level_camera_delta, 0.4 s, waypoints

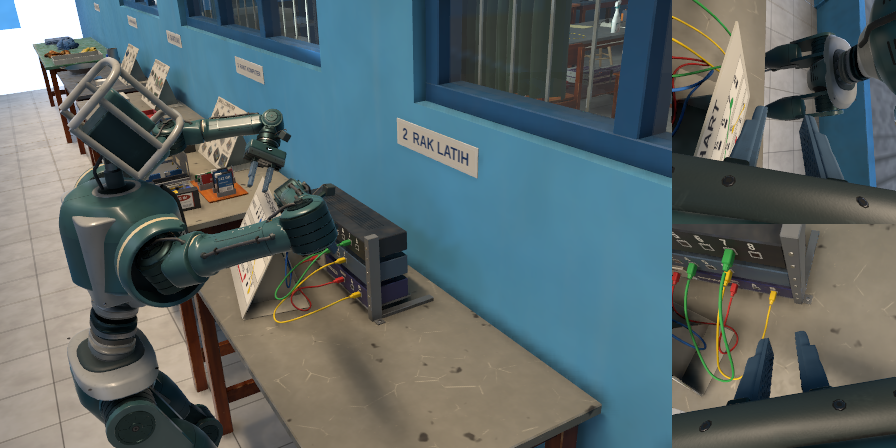R -66 690 1402, 33 84 43, 79 1 -62, 23. L -260 619 1671, -21 66 -72, -84 -50 -22, 34. Base. Camera 1742, -3 41 91, 100 7 0

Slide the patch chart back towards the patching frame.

done
